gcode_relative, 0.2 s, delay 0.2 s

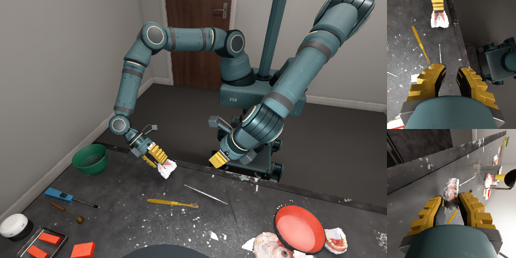R 581 -330 63, 11 75 -66, 9 65 76, 23. L 601 -102 183, -18 -45 -87, -92 39 -2, 23. Camera 993 -53 618, -73 -24 -64, -30 95 -2

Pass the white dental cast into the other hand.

T1 G91 G1 X0.9 Y-2.5 Z-9.6 A0.0 B0.0 C0.0 S7.5
T2 G91 G1 X-0.6 Y2.0 Z0.8 A0.0 B0.0 C0.0 S21.0
